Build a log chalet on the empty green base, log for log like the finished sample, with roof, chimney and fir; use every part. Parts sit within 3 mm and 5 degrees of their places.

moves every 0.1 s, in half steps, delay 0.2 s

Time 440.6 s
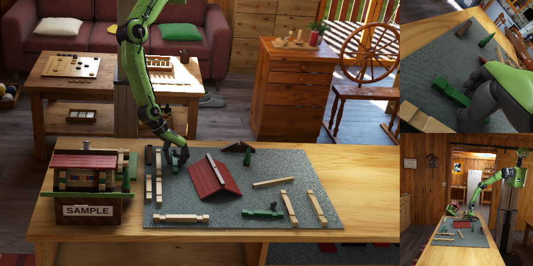C529 R496752647501599486600501510026t515526624i524567625m506568625r490540566e450641676

Rt500504500i500495500m500494500
Rt500504500i500495500
Rt500501500i500499500m500499500
Rt500506498i499498499m500498498r500500499
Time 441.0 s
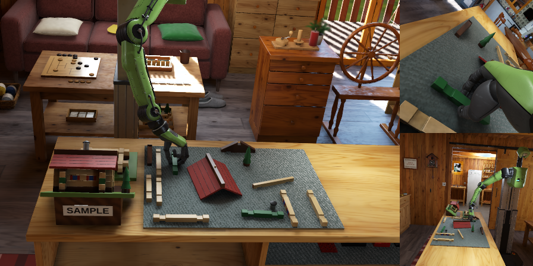C529 R496752647501599486600501510017t515531624i524563625m506563626r490540566e450641676

Rt501512496i499496498m500496497r500500497
R500498500t501514495i499494498m500494497
R501488501504500502500r500500497
R503472500508498503500i499493498m500493497r500500497
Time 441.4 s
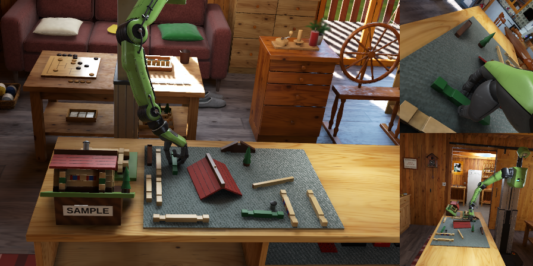C529 R496752647501599486600501510014t515532624i524561625m506561625r490541565e450641676

R504454496511496506500t501512497
R513444494512492508500r500500497
R536436489511488509500
R560434489509486510500i499494498r500501497
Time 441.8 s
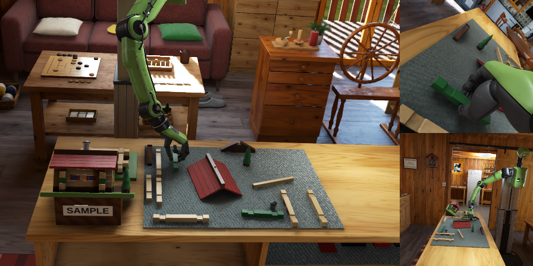C529 R496747646498600491599503511013t515533624i524561625m506561625r490541561e451635671

R573440494507486510500
R571450501504488510500
R554466505503492506500m499494498r500501498
R535478506501494504500
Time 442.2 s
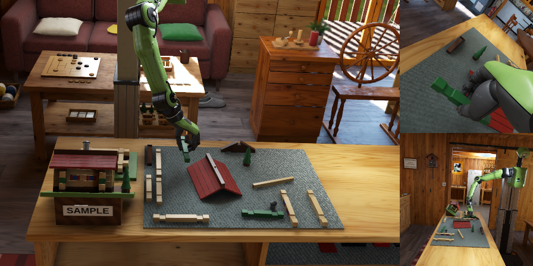C529 R507734645492600497597509521013t515532624i524561625m506561625r490541558e462620661

R514490504
hold
hold
hold
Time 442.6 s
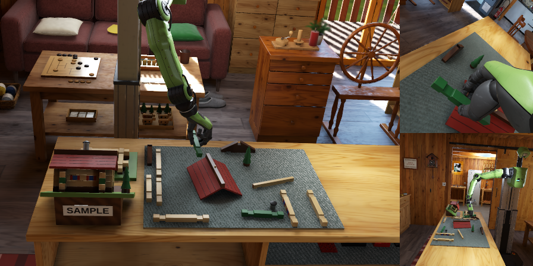C529 R515729646488599498596512525013t515532624i524561625m506561625r490542556e470614657

hold
B493500500
B482500500
B469500500
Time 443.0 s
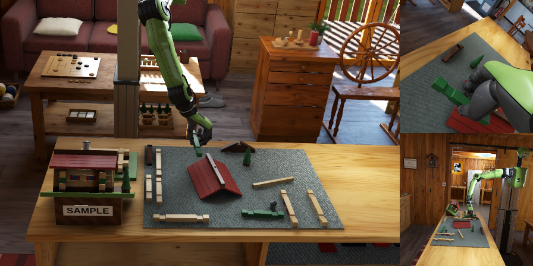C529 R515729646488599498596512525013t515532624i524561625m506561625r490542556e470614657

B458500500
B447500500
B440500501
B436500501
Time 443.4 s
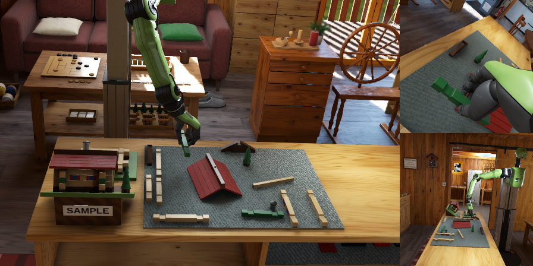C529 R501729644488599498596512525013t515532624i524561625m506561625r490542556e459614656

B434500501
B435500501
B438500501
B445500500
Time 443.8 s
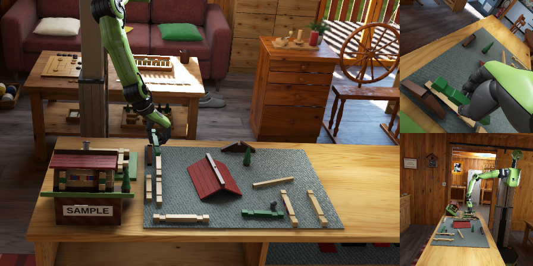C529 R474729642488599498596512526013t515532624i524561625m506561625r490542556e433614654

B454500500
B465500500
B478500501
B491500500
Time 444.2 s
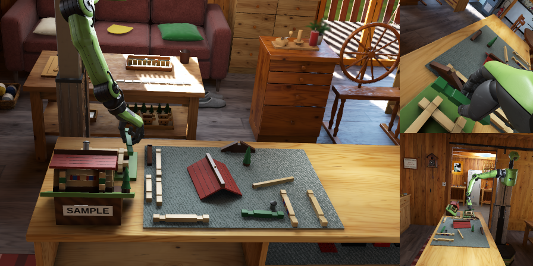C529 R453729640489599498596512526013t515532624i524561625m506561625r490542556e409614652

hold
hold
hold
hold
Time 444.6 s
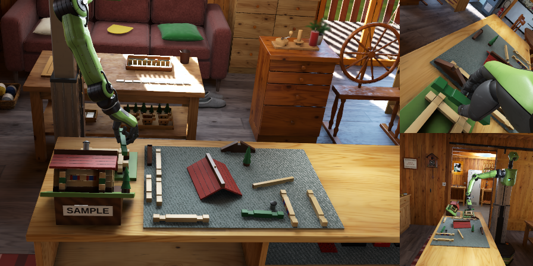C529 R449729639488599498596512526013t515532624i524561625m506561625r490542556e404615651

hold
R494512500494506500500
R493526501487514498500
R490540501485520492500
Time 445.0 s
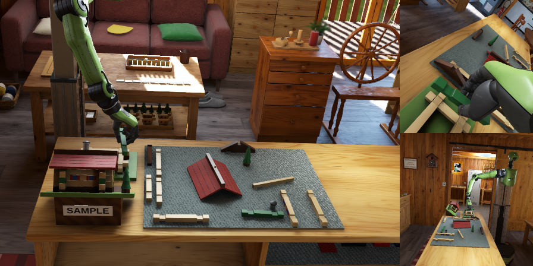C529 R448729639488599497596512525013t515532624i524561625m506561625r490542556e404614651

R484550501486520488500
R487546501491514487500
R494534503495504488500
R500520500
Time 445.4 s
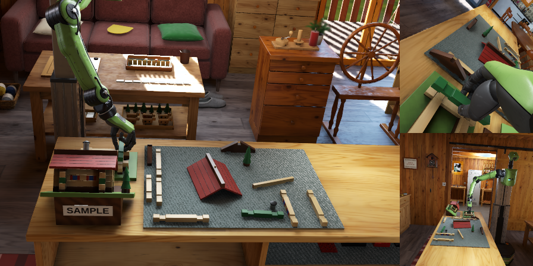C529 R446738639493599489599508511013t515532624i524561625m506561625r490542556e395623656

R503508500500500497500
hold
R500500500500500500500
hold
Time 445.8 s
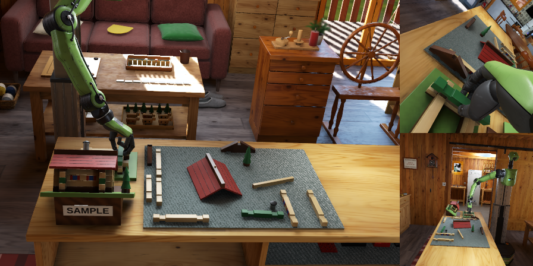C529 R446741639498599488599504510013t515532624i524561625m506561625r490542556e391630660

hold
R501500501500502500500
R501504501
R501506501500500497500
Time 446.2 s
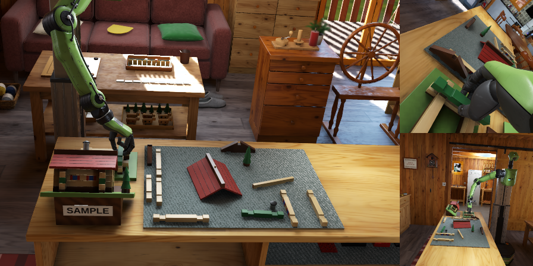C529 R446741639498599488599504510013t515532624i524561625m506561625r490542556e391630660

R500508500499500496500
R499510501499500496500
R499510501499500496500
R500508500499498496500
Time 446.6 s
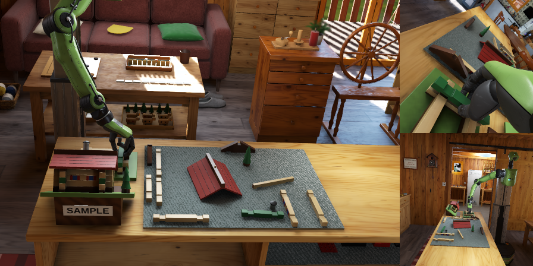C529 R446742639499599488600502510013t515532624i524561625m506561625r490542556e391632661

hold
R500502500
hold
hold
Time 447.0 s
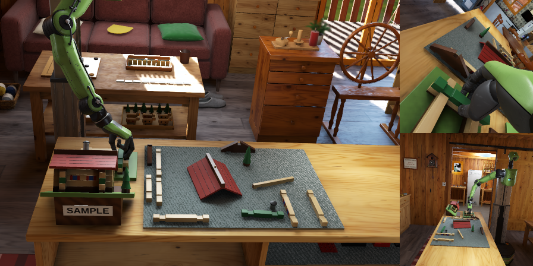C529 R446744639502599487599499510013t515532624i524561625m506561625r490542556e390635663

Rt501510497i499495498m500496498r500501500
Rt500503499i500498499m500499499r500501500
Rt500499500i500501500m500501500r500499500
Rt500498500i500502500m500502500r500499500
Rt500497500i500503500m500503500
Ri500503500m500503500
Rt500498500
Rr500499505
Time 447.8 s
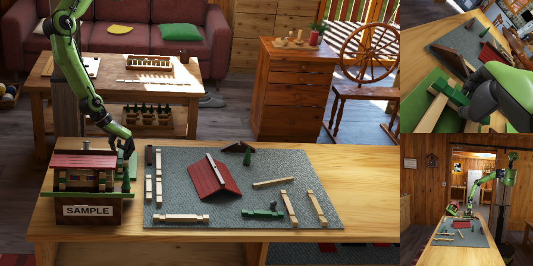C529 R446744639502599487599499510019t515529624i524564625m506564625r490542556e390635663

R500496500t500497500i500503500m500503500r500498506
R501482499501500507500r500499507
R507464496502500514500t500498500i500502500r500499505
R523456490501498513500r500500504
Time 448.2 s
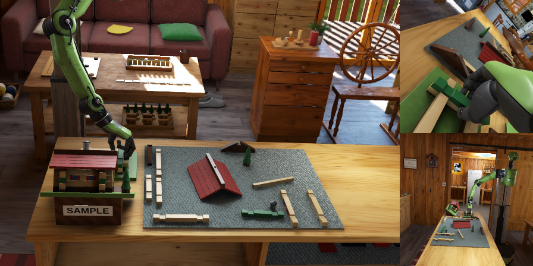C529 R446744639501599487599500511024t515527624i524566625m506566625r490540561e390635663

R542458478498496507500
R569460459490498498500
R590460445483502491500
R601456436481506485500
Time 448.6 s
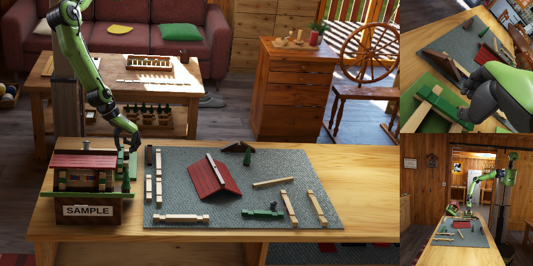C529 R452735636495599486599507512027t515526624i524568625m506568625r490540566e396624656

R601452433480508483500
R600448428477512483500
R598444430475514482500
R594438428475516482500
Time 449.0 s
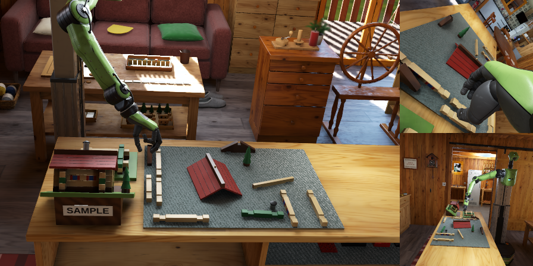C529 R473725622503596473600498507027t515526624i524568625m506568625r490540566e405623654

R588432428478518482500
R581426426480520481500
R577420424480522481500
R572414424480524481500
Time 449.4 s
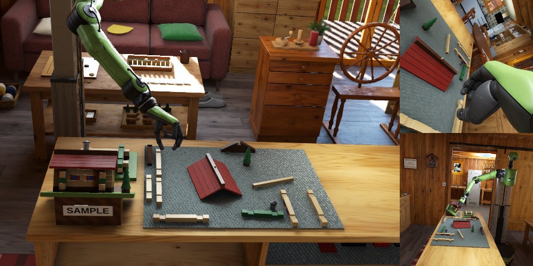C529 R492711606511590457599486496027t515526624i524568625m506568625r490540566e413624653

R563408424480526481500
R553404425483530481500
R546400426484532479500
R536398424485534481500
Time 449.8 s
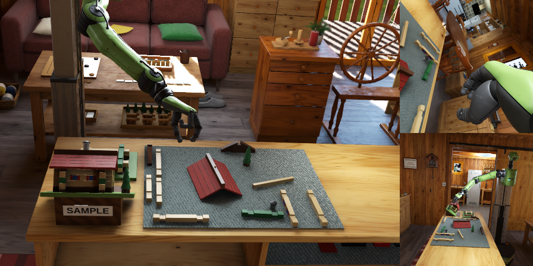C529 R506692590513581443594471481027t515526624i524568625m506568625r490540566e420625654

R526396425488536481500
R513394428492540480500
R502394431497544479500
R490396436501546480500
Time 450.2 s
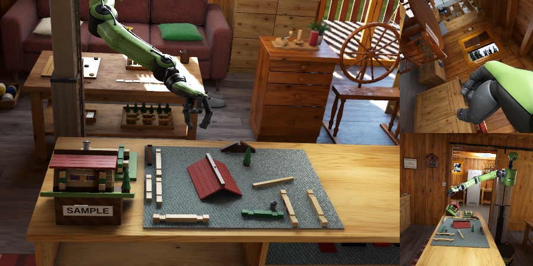C529 R512671574508574433581456461027t515526624i524568625m506568625r490540566e428624654

R480402442507546480500
R468414453512546481500
R459428464517544480500
R457444477521540481500
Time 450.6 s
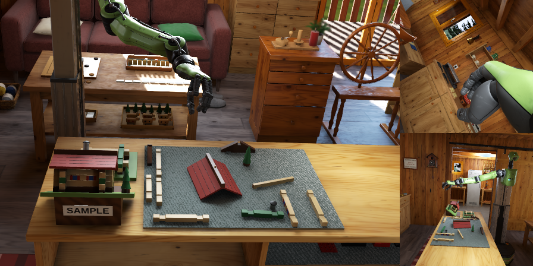C529 R510651561497576435557448437027t515526624i524568625m506568625r490540566e439622656

R460456488525536483500
R465468500530534486500
R468476510535532485500
R473482521538528485500
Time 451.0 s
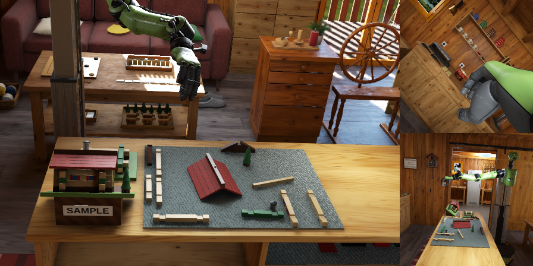C529 R501641557491587451529455416027t515526624i524568625m506568625r490540566e447615656

R479488530540524485500
R487492533536518486500
R493494534532512487500
R498494534529508490500
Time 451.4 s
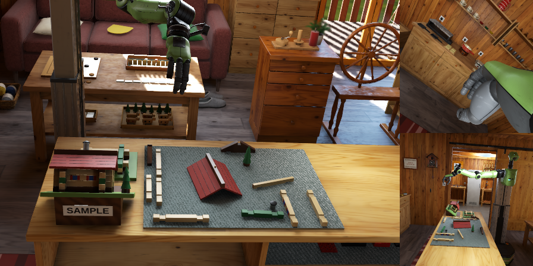C529 R496638563495598479508479403027t515526624i524568625m506568625r490540566e453606657

R501494531526504493500
R502496520514502495500
R500498508506500497500
hold
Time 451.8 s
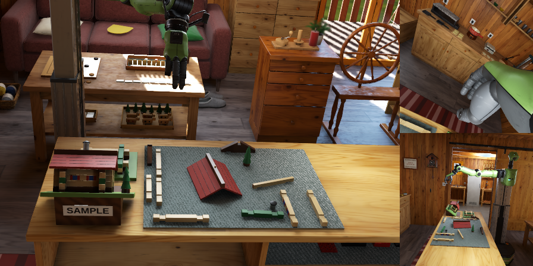C529 R496637570501600498502498400027t515526624i524568625m506568625r490540566e455600657

R500500500500500500500
hold
B506500500
B516500500
B529500500
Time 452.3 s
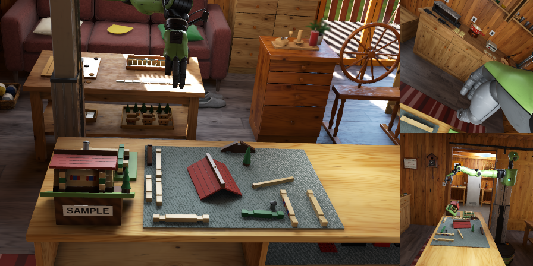C529 R496637570501600499502499400027t515526624i524568625m506568625r490540566e455599658

B540500499
B550500499
R507502502 B558500499
B563500499
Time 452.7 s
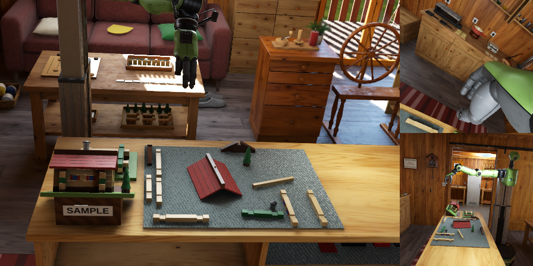C529 R506637571502600499502499400027t515526624i524568625m506568625r490540566e466599658

B566500498
B568500498
B567500499
B564500499
